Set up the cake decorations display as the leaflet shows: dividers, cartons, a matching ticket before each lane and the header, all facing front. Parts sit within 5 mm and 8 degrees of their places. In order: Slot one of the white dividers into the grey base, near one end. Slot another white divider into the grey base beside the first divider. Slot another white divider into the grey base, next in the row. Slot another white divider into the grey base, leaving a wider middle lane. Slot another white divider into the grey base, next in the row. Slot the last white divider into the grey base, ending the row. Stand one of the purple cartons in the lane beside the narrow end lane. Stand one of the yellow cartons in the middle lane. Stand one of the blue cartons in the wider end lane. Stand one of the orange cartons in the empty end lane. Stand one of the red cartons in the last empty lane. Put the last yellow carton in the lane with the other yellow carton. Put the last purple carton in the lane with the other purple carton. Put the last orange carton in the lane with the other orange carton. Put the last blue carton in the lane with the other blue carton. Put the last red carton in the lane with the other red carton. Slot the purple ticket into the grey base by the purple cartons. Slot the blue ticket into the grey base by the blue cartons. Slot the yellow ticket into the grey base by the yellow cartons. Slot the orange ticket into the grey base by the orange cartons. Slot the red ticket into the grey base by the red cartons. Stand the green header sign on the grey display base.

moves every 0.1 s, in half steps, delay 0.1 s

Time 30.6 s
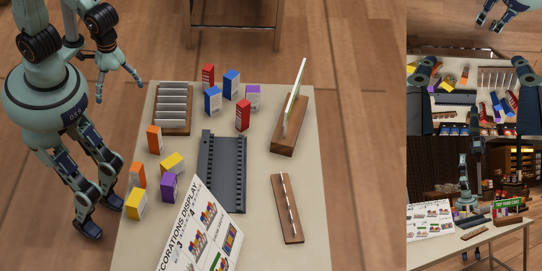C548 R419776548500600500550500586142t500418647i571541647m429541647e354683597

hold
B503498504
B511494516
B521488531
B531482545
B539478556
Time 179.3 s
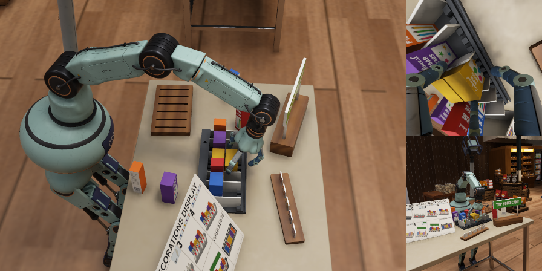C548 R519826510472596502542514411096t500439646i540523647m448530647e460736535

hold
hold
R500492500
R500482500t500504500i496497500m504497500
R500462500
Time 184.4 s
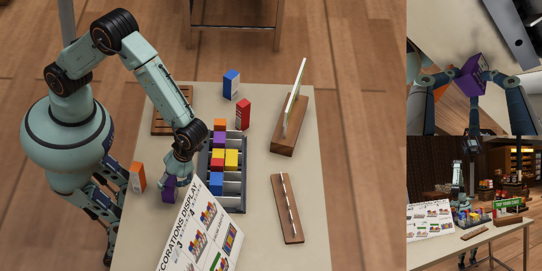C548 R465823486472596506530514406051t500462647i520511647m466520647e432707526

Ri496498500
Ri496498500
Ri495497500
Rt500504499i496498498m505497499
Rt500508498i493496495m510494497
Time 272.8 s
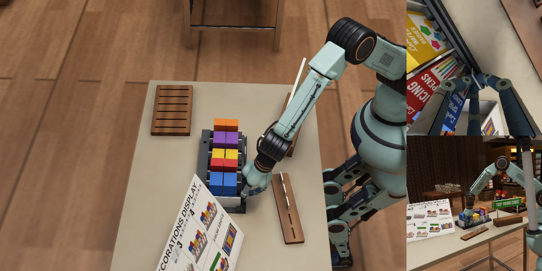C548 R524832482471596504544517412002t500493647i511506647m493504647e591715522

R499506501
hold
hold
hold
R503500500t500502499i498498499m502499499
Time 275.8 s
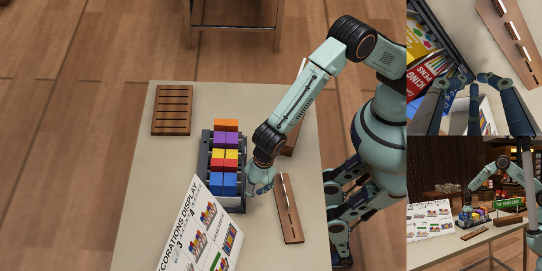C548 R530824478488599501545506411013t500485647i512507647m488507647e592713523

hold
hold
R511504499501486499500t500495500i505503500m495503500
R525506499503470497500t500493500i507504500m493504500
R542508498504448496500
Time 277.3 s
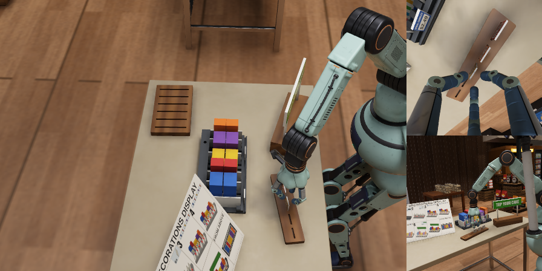C548 R557827476500600500599500511028t500478647i519511647m481511647e601706523

hold
R500502500
R500510500
R500518500
R499528501
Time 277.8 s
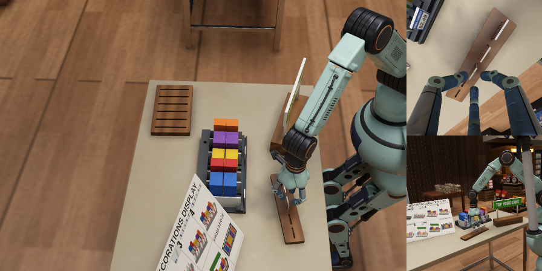C548 R558828476500600500599500511028t500478647i519511647m481511647e601706523

R499534501501502501500
R500528500
R501516499
R500508500
hold
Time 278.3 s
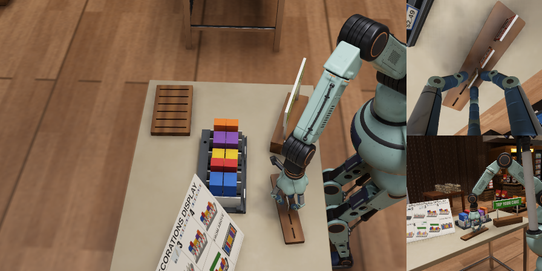C548 R557835476500600501599500510028t500478647i519511647m481511647e598710520

hold
Rt500506500i495497500m505497500
hold
Rt500506500i495497500m505497500
Rt500506500i495497500m505497500
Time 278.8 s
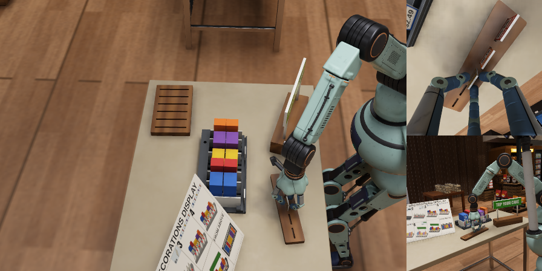C548 R557835476499600501599500510019t500483647i516509647m484509647e598710520

Rt500506500i495497500m505497500
Rt500506500i495497500m505497500
Rt500506499i495497499m505497499
Rt500501499i494497499m501499499
Ri494496499
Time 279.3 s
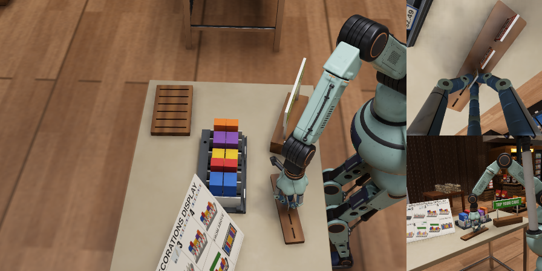C548 R557835476499600501599500510007t500490648i510506647m490506647e598710520

Rt500504499i498498499m503498499
Rt500507498i498498498m506496498
Ri499498498
Ri498497498m504496498
Ri498496498m502496498
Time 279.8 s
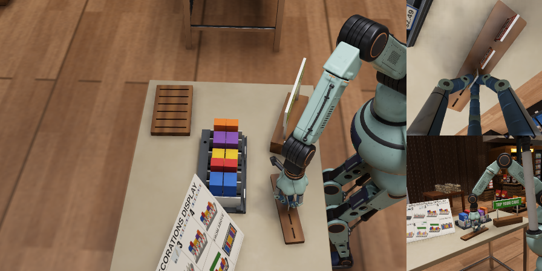C548 R557835476499600501599500510003t500490648i507506647m492506647e598710520

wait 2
R500496500
R500492500
R500486500
R501478499t500505497i499496498
R501472499499506501500
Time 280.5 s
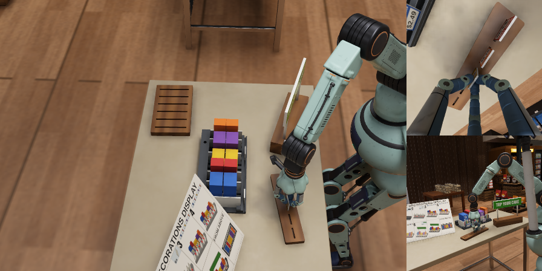C548 R557834476499600501599500510003t500490648i507506647m492506647e599709521

R500468500499518501500
R497464503500540503500
R495462506499560504500
R489470515497578506500
R480482525496590507500
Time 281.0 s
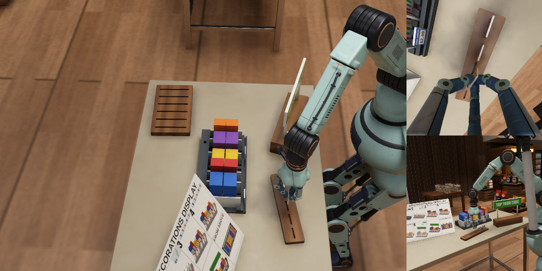C548 R557824476496600500597503474003t500490647i507506646m492506646e603703526

R472492531496592507500
R466498534495594509500
R464500537492596509500i500496499m501496498
R465500539490594508500
R467500540490594508500
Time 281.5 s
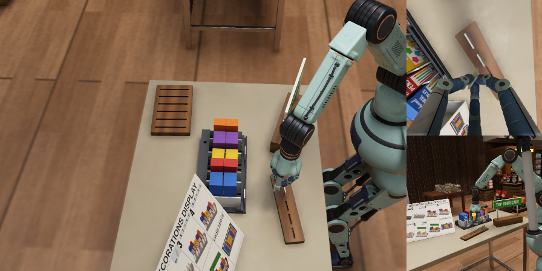C548 R549822485490599500548505413003t500490647i507506646m492506646e603702529

R465500539489594509500
R467500537486594509500
R467500537486594509500
R467502537484592509500
R465504539481594510500
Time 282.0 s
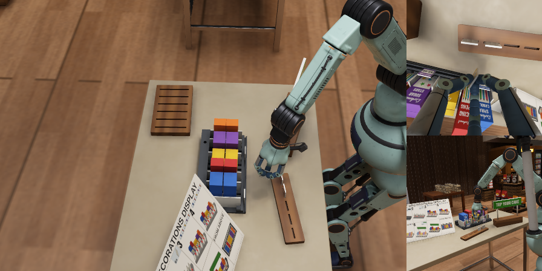C548 R539822495482598501462494407004t500490647i508505646m492506646e601701534

R467508537481592510500
R469514534482590508500
R471518533481586507500
R473516530479578508500
R481514524485560508500
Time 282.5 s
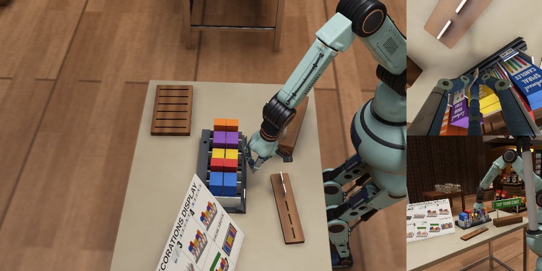C548 R530825505476597501407477471004t500490647i508505646m492506646e598703537

R488510516490538505500
R493504507496518502500
R499500501499506501500
hold
hold
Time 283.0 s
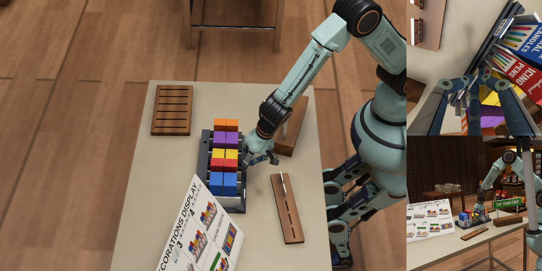C548 R527827509472596501404472505004t500490647i508505646m492506646e596703538

R500506500
R503512500499500501500
R504518501
R501520501499500501500
R499520501499500501500
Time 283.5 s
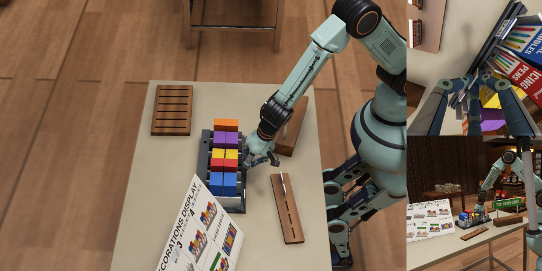C548 R528830509471596500404471505004t500490647i508505646m492506646e595705538

R499516501
R497510500
R496506499
R492502500
R489502501
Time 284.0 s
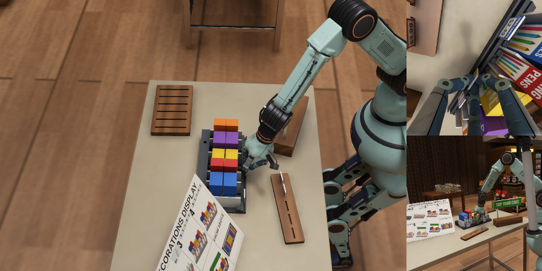C548 R527833509471596500404471505004t500490647i508505646m492506646e593706537

R492504500
R494506500
R497506500
R500506500i497497498m503497498
hold
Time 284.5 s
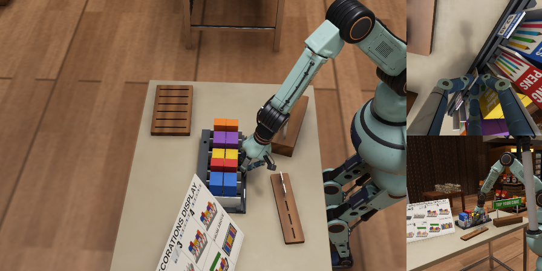C548 R525834509471596500404471505004t500490647i508505646m492506646e592707537

hold
hold
Rt500504498
R503500500t500501499i501499500m500499500
Rt500497499i504500500m496500500
R503498500t500496500i505501501m495501501
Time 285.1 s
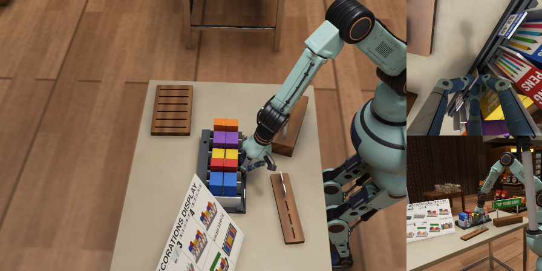C548 R525835509471596500405471505004t500490647i507506646m492506646e592707537

R504488501501500501500t500496500i505500500
R506476503503500503500i504500500m496500500
R511476502503500494500t500499500i503500500
R520482502499500483500i501500500
R527494500499500475500m501500500
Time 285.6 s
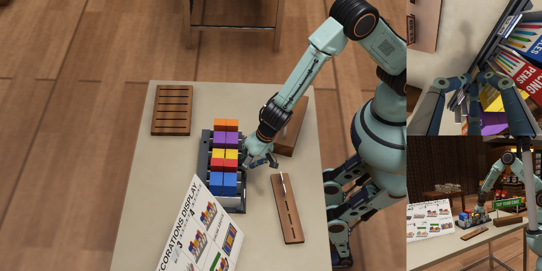C548 R528830510473596501404473505014t500486647i513507647m487507646e595705538

R530506497499500475500i499500500
R520522496499500483500
R504532498
R490524502
R482508502
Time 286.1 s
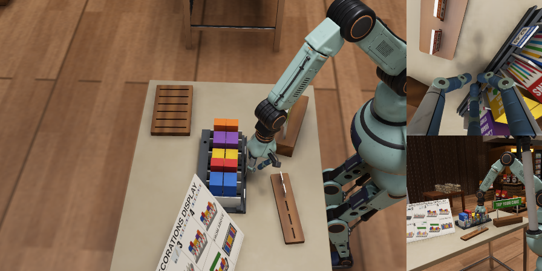C548 R533834509487599500401487505013t500485647i513507647m488507646e592707537

R480500501
R483500501
R489500501
R493500499
hold
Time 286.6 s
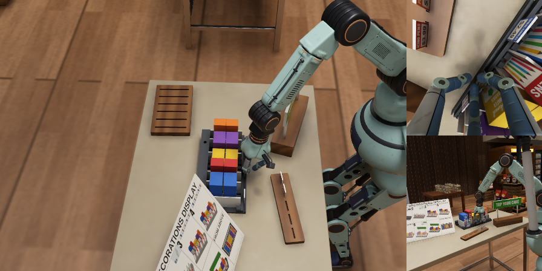C548 R528835510488599500401488505013t500485647i513507646m488507646e589710537

R500498500
R510486501
R520468502
R520444520
R513430536
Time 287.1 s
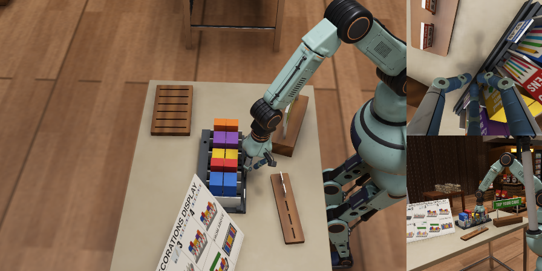C548 R530832510487599500401487505013t500485647i512507646m488507646e592707538

R507454528
hold
hold
R499500499
R501500499500502500500t500494500i506503500m494503500
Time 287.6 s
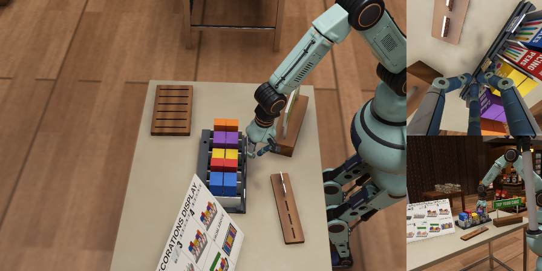C548 R532822515487599500401487505013t500485647i512507646m488507646e598701543

R512502487499514499500t500492500i507504500m493504500
R527506467496530496500
R549512442494554492500
R568514421494574489500t500499500
R576516412495582488500
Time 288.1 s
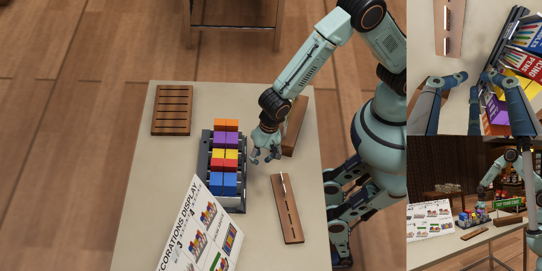C548 R540824505492600500407492536028t500478647i519511646m481511646e599701537

R573516415497580489500
R556512435498562490500
R536508457498542493500
R517504481498522496500
R505500494499506499500
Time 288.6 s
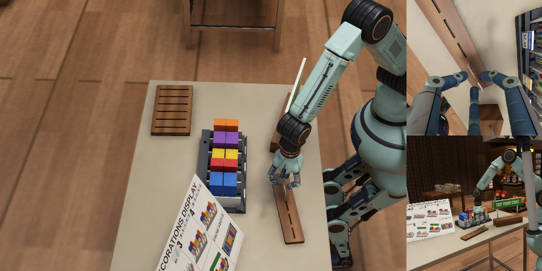C548 R555827488500600501439499580028t500478647i519511646m481511646e601703530

R500500500
hold
R499502501
R500510500
R501520501499498501500
R500530503
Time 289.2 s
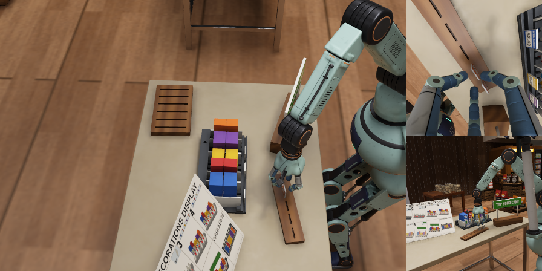C548 R556829488500600500441500581028t500478647i519511646m481511646e600704529

R500534503
R501528501
R501516501
R500508500
hold
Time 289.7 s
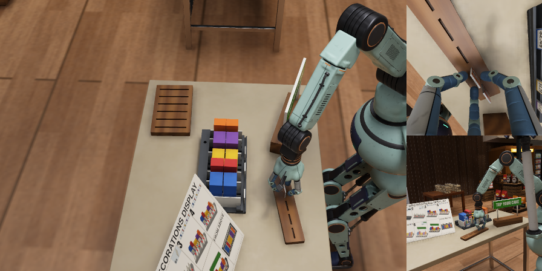C548 R556835488500600500441500581028t500478647i519511646m481511646e598706527

hold
Rt500505500i496498500m504498500
hold
Rt500505500i496498500m504498500
Rt500505500i496498500m504498500
Rt500505500i496498500m504498500
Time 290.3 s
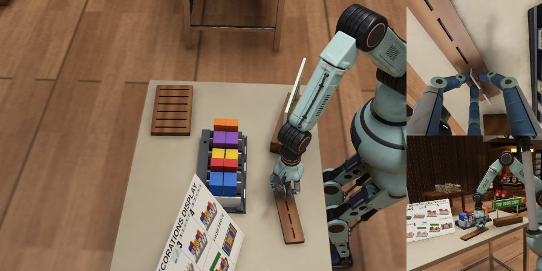C548 R556835488500600499441500581020t500482647i516509647m484509646e598707527

Rt500505500i496498500m504497500
Rt500505500i496497500m504497500
Rt500505500i496497500m504497500
Rt500505500i496497500m504498500
Rt500503500i499500500m505498500
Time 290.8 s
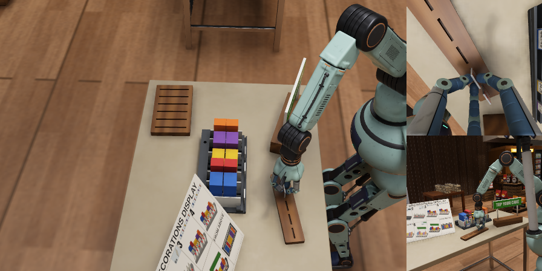C548 R556835488500600499441500581008t500489647i511506647m489506647e598707527

Rt500499500m505498500
Rt500499499m505497499
Rt500504498i494497497m503499498
Rt500506498i493496497m504498497
hold
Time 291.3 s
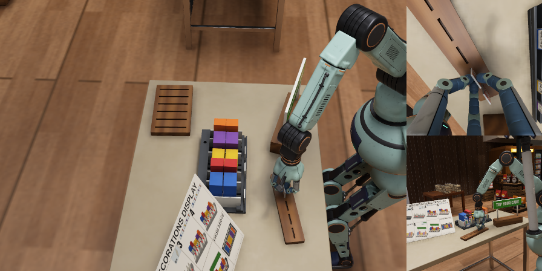C548 R556835488500600499441500581003t500491646i511506647m493503647e598707527

hold
hold
R500496500
R500492500
R500486500
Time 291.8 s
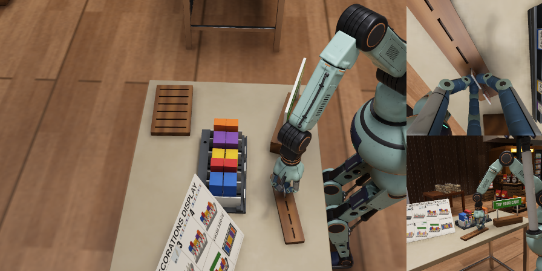C548 R556835488500600499441500581003t500492647i510506647m493504647e598706527

R500478500
R493466502
R483454504
R464436510
R444418514500498500500
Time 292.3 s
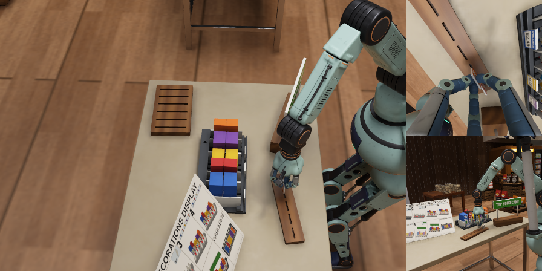C548 R554827488499600499441500581003t500492647i510506647m493504647e600703530

R434410519
R430410521500492500500
R442430523500472503500
R455452524502450504500
R469476526505428507500
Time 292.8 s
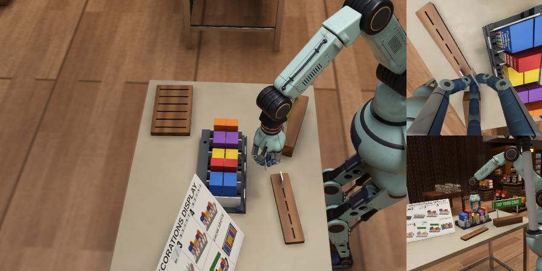C548 R537804494498600499429500571003t500492647i510506647m493504647e602700538

R480494528505412510500
R486500528505406510500
R486500528506404508500
R485500529509406508500
R486500530512406508500
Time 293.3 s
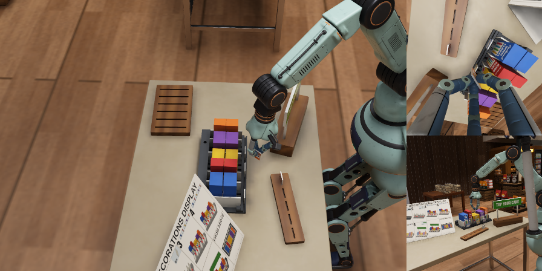C548 R531802502491600499401491494003t500492647i510506647m493504647e603698541

R488500540512402508500
R493500550512404508500m504499498
R496500561515404508500
R498500568517406508500
R500500572519406509500
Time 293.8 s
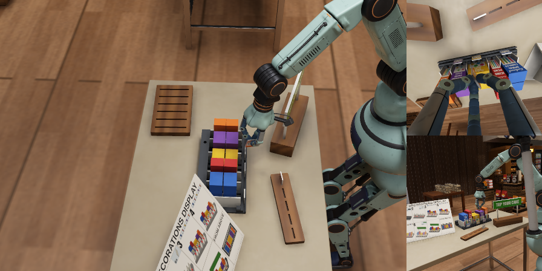C548 R529802516483599500446491417003t500492647i510507647m493504647e607694548

R498500574520404507500
R500502572522404506500
R500508569520410507500
R500530557519428506500
R499556540514450505500
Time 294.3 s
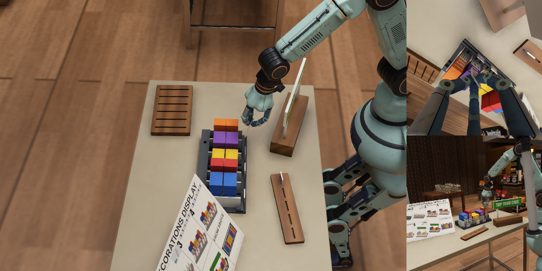C548 R528802534477597500522505403003t500492647i510507647m493504647e611692553

R498584520509470502500
R499600507
R501584501
R501554499
R501526499
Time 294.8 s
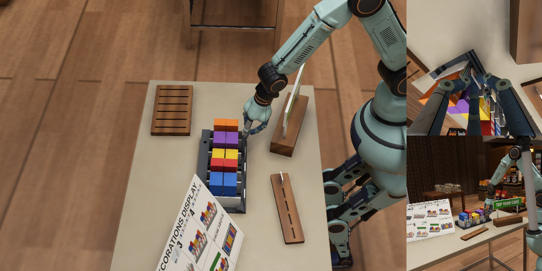C548 R528823539475597501545512412003t500492647i510507647m493504647e600698553

hold
hold
hold
R501504501
R503510503500500503500
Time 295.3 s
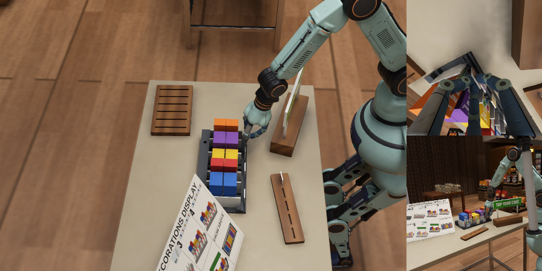C548 R528827539474597501545512412003t500492647i510507647m493504647e598699552

R502516504502502504500i493497496m503500498
R500520506502502504500
R500522503
R499520501500500503500
R497512500
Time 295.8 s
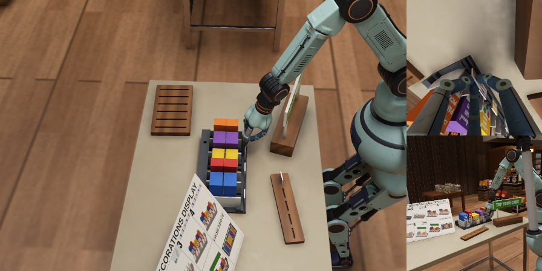C548 R528832540472596502544515411003t500493646i509507647m492505646e595701551

R497506500
R493504502
R489502501
R492504500
R494506500
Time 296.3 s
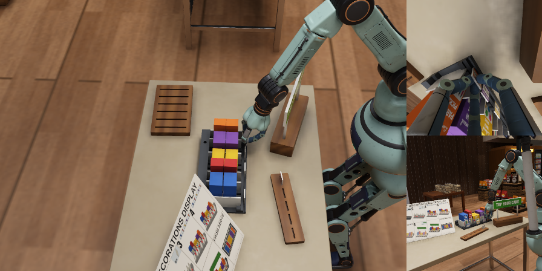C548 R527833540471596502544515411003t500493646i510508647m493505646e594702551

R494506500
R494506500
hold
R497502500
Rm502497499
hold
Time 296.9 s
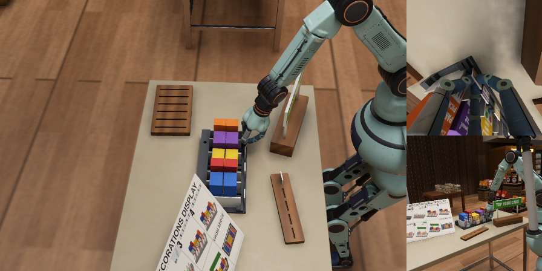C548 R526834540471596502544515411002t500494646i510508647m493506646e593703551

Rt500502499i495496498m502498499
R497502500t500501500i498499500m501499500
R500502500t500499500i501501500m499501500
Rt500497500i503502500m497502500
Rt500495499i504502499m496503499
R500492500499502499500t500496500
R501480499i501500500m496503501
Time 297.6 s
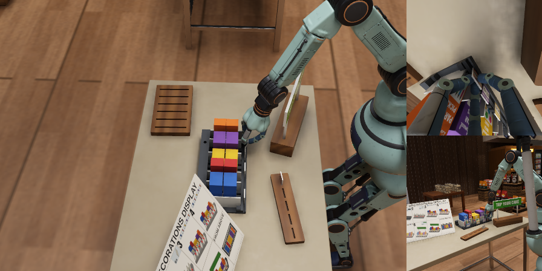C548 R527834540471596502544515411008t500490646i513510647m492506645e593703551

R510478498498502490500i498499500m496502501
R521484497499502480500
R528494498499500475500t500498500m499500500
R530506497499500475500i499499500m500499500
R518522498499500483500t500498500i500499500
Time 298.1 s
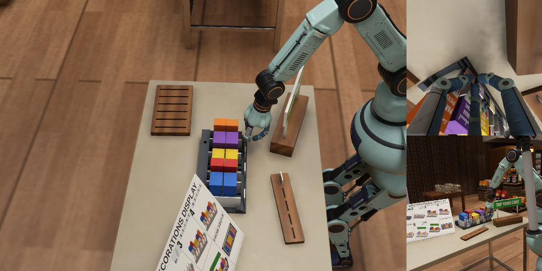C548 R532831540485599501544507411012t500488646i512509647m488508646e594702552

R504530498m500499500
R492522500i500499500
R482508502i500499500
R480502501
R483500501
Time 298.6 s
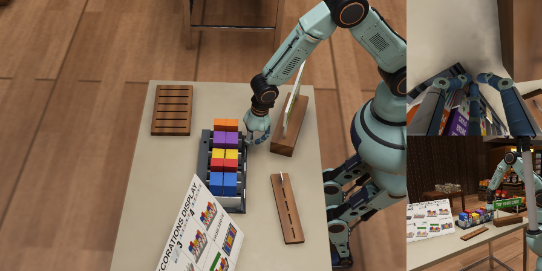C548 R531835540490600500544505411012t500486646i512508647m488507646e590705551

R489500501
R494500500
Rm498499501
R497498500t500499501
R506486500m498498501
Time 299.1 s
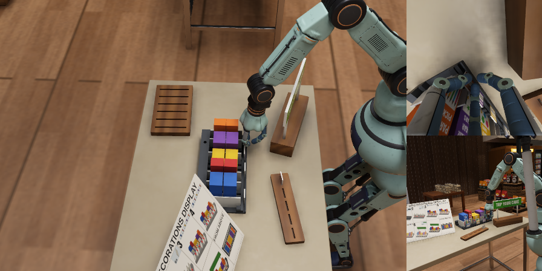C548 R529835540490600500544505411012t500487646i512507647m489508646e589706551

R515470495t500498501
R517444478t500499500m498498500
R508428464m500500499
R501450472t500501500
Rm501501500
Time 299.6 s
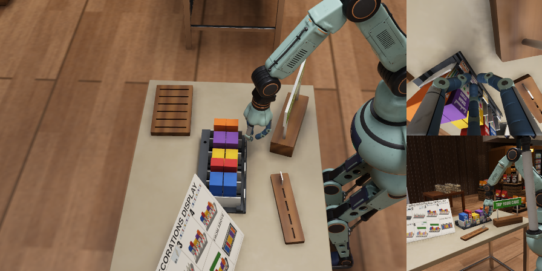C548 R532823534490599500545505411013t500485647i512507647m487506646e597700551

R499500499499500499500
hold
hold
R501500487501492499500t500494500i505502500m496502500
R500500470501480499500t500492500i507504500m493504500
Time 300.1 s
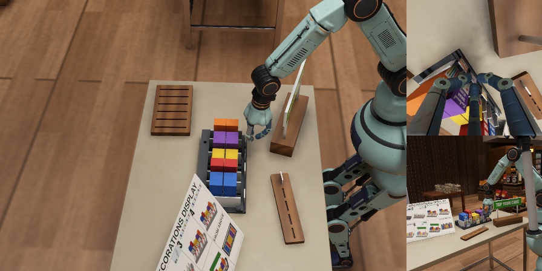C548 R532822533491600500547504412013t500485647i513508647m487507647e598699550

R497500441503462497500
R495500415504446496500
R502502399504434496500
R514502397504430496500
R536504412503428494500
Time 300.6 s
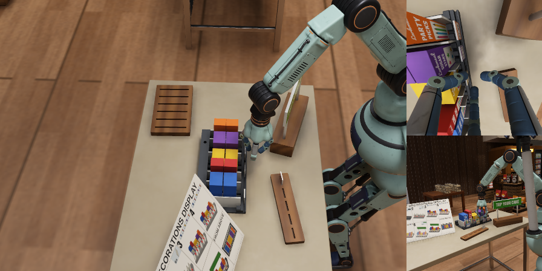C548 R533822510494600500584505447028t500478647i519511647m481511647e595703540

R559508435501430493500
R579516460500430494500
R585520483500436494500
R569516495501452496500
R547512499500468497500
